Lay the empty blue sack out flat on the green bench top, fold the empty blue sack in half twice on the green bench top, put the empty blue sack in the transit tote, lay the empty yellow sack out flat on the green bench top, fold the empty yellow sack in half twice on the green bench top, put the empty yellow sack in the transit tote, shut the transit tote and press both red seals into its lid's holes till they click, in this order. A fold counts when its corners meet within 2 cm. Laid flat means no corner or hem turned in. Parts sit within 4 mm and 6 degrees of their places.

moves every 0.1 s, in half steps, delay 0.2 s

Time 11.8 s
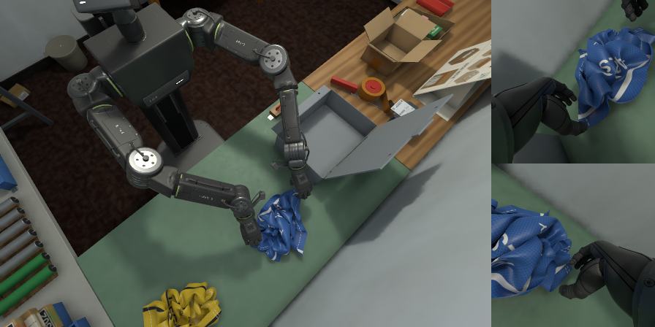C570 R503726264500600500535500406041t512512605i518566605m503566605r490567602l477569592e424656305 L545726303500600500457500590041t512488605i518434605m503434605r490434602l477432592e520651394

R497538500 L499538499
R496520501499502499500
hold
hold
R496512501
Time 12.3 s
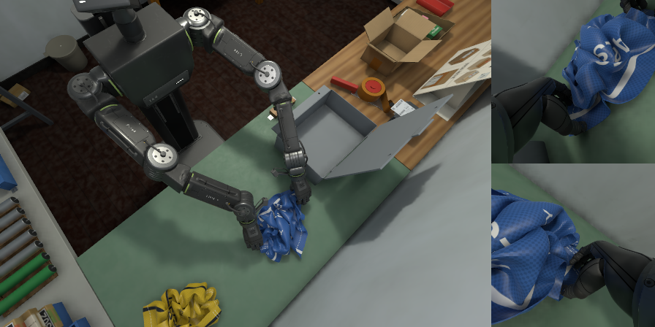C570 R505735261501600498532498405041t512513605i518566605m503566605r490567602l477569592e431667313 L546736301500600499457501590041t512487604i518433605m503434605r490434602l477432592e516662388

L497506500
Rt501500500
Li500501500
Rt501506500i500495500m500495500r500494500l500495500 Lt500495500i500506500m500505500r500506500l500505500
R496508501t500511500i500489500m500489500r500489500l500490500 Lt500489500i500511500m500511500r500511500l500511500
Rt500512500i500488500m500488500r500488500l500489500 Lt500488500i500512500m500512500r500512500l500511500
Rt500512500i500488500m500490500r500494500l500490500 Lt501489500i500508500m500508500r500505500l500510500
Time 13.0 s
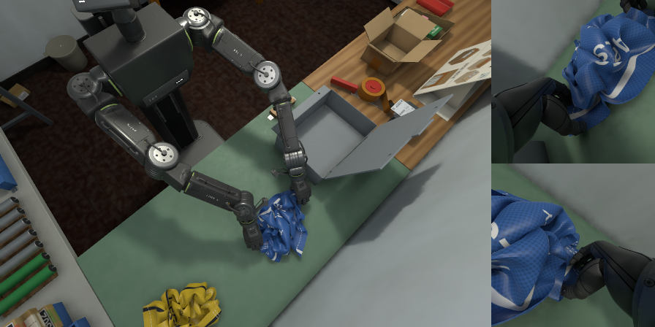C570 R505735261501600498531498405041t512512604i518566605m503566605r490566602l477568592e431668314 L546736301501600499457501590040t512487604i518435605m503435605r490435602l477433592e515663388

Rt500504500i500495500r500494500l500495500 Lt501496500i500506500m500505500r500505500l500505500
R496508504500500500500t500504500i500495500l500496500 Lt501496500l500503500
Rt501506498i500496499m500498499r500494500l500495500 Lt501496500
Rt502517494i499490497m500495498r500495500l500494500 L499508501499500499500t501489497i500506498m500503499r500506500l500506500
Rt504527489i499485495m500492497r500495500 Lt503478492i499512496m500506498r500507500l500506500
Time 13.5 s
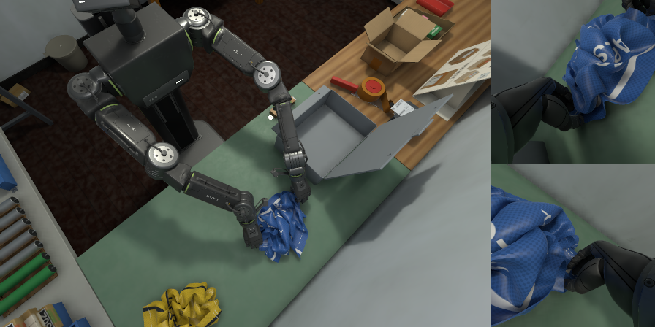C570 R505735261501600498531498405017t512524605i518556605m503552605r490553602l476555592e431668313 L546736301501600499457501590017t512477605i518447606m503447605r490447602l477446592e515663388

R496508504499500501500t502520491m500494498 Lt503478491i499513495m500507497l500506500
Rt501511495i500493498 Lt501488495i500508497m500504499
Rt501503499i500495499m500499500r500498500l501498500 L497504503t501493497i500506498m500501500r500502500
Rt501498502i500497500m500500501 L497504503500500500500t501496499i500504499m500500501l500501500
Rt501496502i500498500r500498500l500497500 Lt500499500i500503500r500502500l500501500
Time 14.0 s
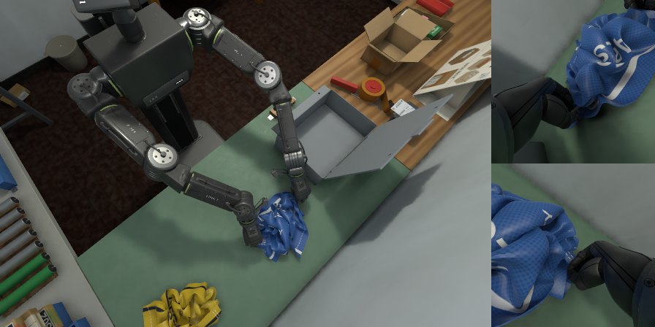C570 R505736261501600497531497405000t513542599i517547603m503546603r490547602l476549592e431667313 L546736301501600498457502590001t513466602i517453604m503453603r490454602l477452592e516662388

Rt500495503i500499501r500498500 Lt500500501i500502500m500499501
Rt500495502i500500501m500501501 Lt500501501l500502500
Rt500495502i500501501l500499500 Lt500501501i500501500r500502499
Rt501496502r500499500 Lt500502501
Rt501496502i500502501
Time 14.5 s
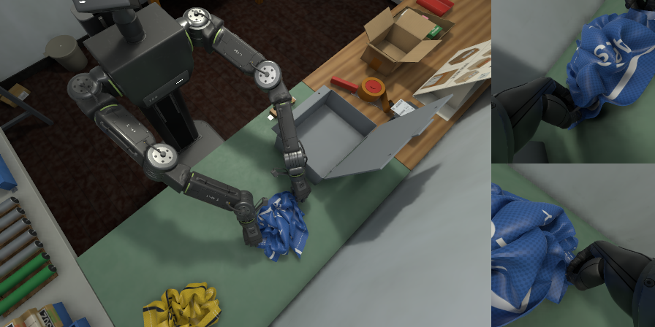C570 R505735261501600497531496405000t512536602i517546604m503546604r490544603l476546592e430667313 L546736301501600497457503590003t513468603i518453605m503453604r489456603l477454592e516662388

Rt501498501l500499500 Lr500501500l500501500
R499504504t501503499i500499500m500499500r500499500 L496502501t500497499i500504499m500501500
R497500503t501507498i500497500m500498500 L496498501t501493498i500505499m500502500
R497498503 L496496501
R496496504t501505498m500498499r500499500l501499500 L497494503i499505499m500502500r500501500
R496496504t501504498i500498499m500498499r500498500l501498500 Li499506498l500501500
Ri500497499 Lt501493498m500502499r500502500
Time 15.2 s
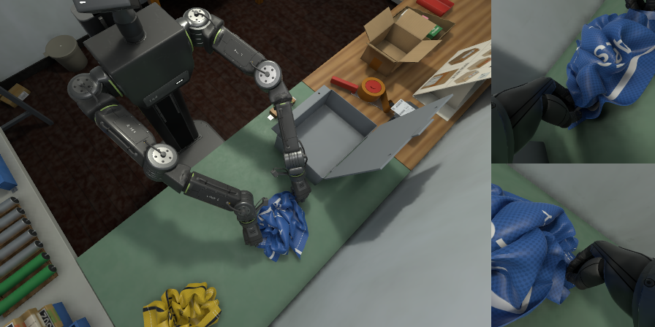C570 R505735261501600497531497405000t513537603i517544604m503545604r490543603l476544592e430667312 L546736301501600498457502590002t513468603i518454605m503454605r489457602l477456592e516662389

Rt500498502i500498501m500498501r500496500l500496500 Lt501492498m500502499
Rm500498501
Rt500499502i500496500m500497501 Ll500501500
Rt500503501i500495499m500496501r500499499 Lt501492497i500507498m500503499
Rt500505500i500495498m500495500
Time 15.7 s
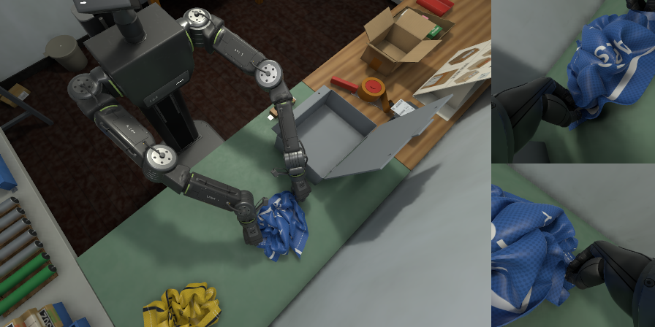C570 R505735261501600497531497405000t512535604i518544606m503543605r489539603l477541592e430666312 L546735301501600498457502590001t513467604i517454605m503454605r489459602l477457592e516661389

Rt500507500 Lr500501500
Rt501507498m500498499
Rt502512496i499495498m501497498 Ll500501500
Rt502517495i499492497m501495498
R494494503500498500500t502515495i499494497m500496498r500501501l500501500
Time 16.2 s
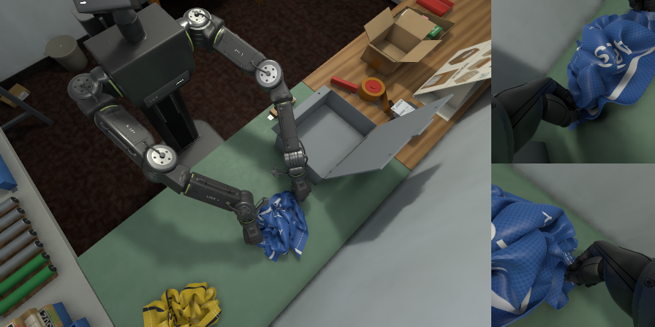C570 R505735261501600497531497405000t511534606i518540605m503540606r489538602l477540592e430666312 L546735301501600498457502590001t513468604i518454606m503455605r489460602l476458592e516661389

R494482503503492500500t502504499i500504501m499506501r499508502l498507501
R494472503503484500500t502490500i500517502m500516501r499522502l497520501
R492466503503472500500t501476499i501524501m500524499r500526500l500525500
R492464503500464500500i500520500m501521499r500518499 L496498501
R492466503500460500500t500483499i499513499r501507498l502510499e464468465
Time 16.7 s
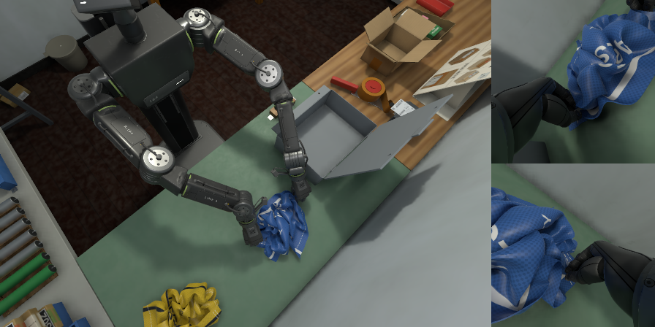C570 R505733262501600498536498407003t513533605i518549606m503549607r488551604l474552593e428664310 L546735301501600498457502590001t513468604i518454605m503455605r489460602l476459592e516661389

R492468503500462500500m501506500r501505499l501506499
R493478502500472500500t500497500m500502500l501503499
hold
R497494503r500501500
hold
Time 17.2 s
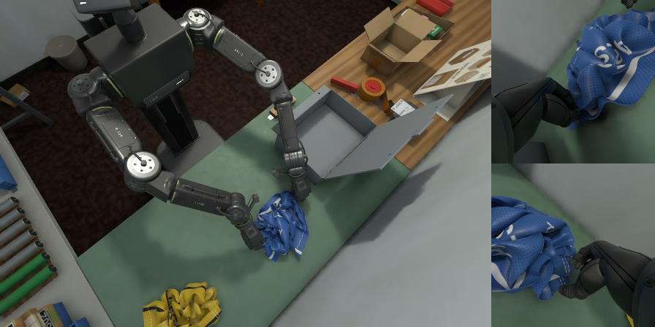C570 R504727262501600498557498418041t513512604i517567606m504566606r490567602l477568592e421658303 L546735301501600498457502590001t513468604i518454605m503455605r489460602l476459592e516661389

hold
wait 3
R494498503
hold
hold
hold
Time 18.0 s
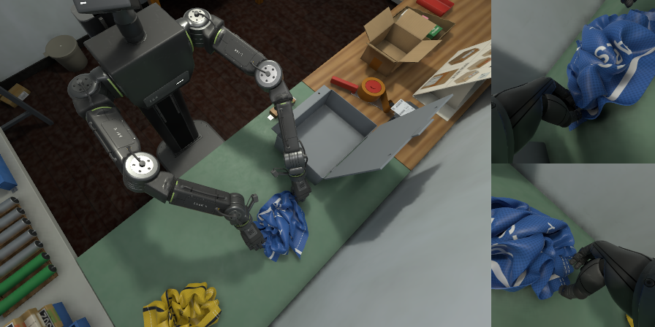C570 R504727262501600498558498419042t513512605i517567606m503566606r490567602l477568592e421658302 L546735301501600498457502590001t513468604i518454605m503455605r489460602l476459592e516661389

R504506499499488499500t500499500m500501500r500501500l500501500
R510512496497474497500t500498500i500502500m500502500r500502500l500502500
R515518493497464497500
R515522493497460497500
R515524493499464496500l500501500
